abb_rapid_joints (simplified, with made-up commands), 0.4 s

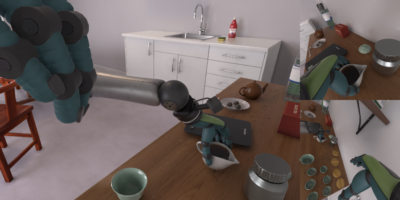R joints 75 15 -49 92 50 -96 33, 595 0 361, 0 0 -100, 91 42 0, 96, tips 15 -12 123, 21 106 124, 4 106 125, -13 107 122, -28 104 102. L joints 51 21 -25 43 7 -55 71, 770 396 42, 28 -19 -94, -56 -83 0, 67, tips 16 -7 125, 21 -88 125, 4 -90 125, -13 -84 122, -28 -85 109. Camera 733 -75 408, -29 86 -42, 95 32 0
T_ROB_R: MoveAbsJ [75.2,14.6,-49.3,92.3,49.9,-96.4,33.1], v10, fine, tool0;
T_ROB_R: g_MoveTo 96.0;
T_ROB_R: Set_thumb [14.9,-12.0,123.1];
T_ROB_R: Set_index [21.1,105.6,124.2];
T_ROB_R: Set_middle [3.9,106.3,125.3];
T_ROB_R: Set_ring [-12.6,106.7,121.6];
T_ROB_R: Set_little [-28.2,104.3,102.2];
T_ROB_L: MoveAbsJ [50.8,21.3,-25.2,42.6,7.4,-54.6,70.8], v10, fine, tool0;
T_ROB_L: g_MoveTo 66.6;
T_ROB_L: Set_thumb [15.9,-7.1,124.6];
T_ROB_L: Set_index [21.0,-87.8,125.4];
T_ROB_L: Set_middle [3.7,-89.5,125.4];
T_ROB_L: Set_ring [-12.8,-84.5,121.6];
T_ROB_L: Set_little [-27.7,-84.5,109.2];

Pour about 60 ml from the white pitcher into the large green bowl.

T_ROB_R: MoveAbsJ [75.2,14.6,-49.3,92.4,50.0,-96.5,33.1], v10, fine, tool0;
T_ROB_L: MoveAbsJ [50.9,22.7,-24.3,48.0,8.3,-59.7,69.7], v100, fine, tool0;
T_ROB_L: g_MoveTo 51.6;
T_ROB_L: Set_thumb [16.7,-36.7,120.5];
T_ROB_L: Set_index [20.2,-71.0,124.4];
T_ROB_L: Set_middle [4.1,-78.7,124.4];
T_ROB_L: Set_ring [-12.3,-80.6,121.5];
T_ROB_L: Set_little [-27.7,-84.3,109.1];
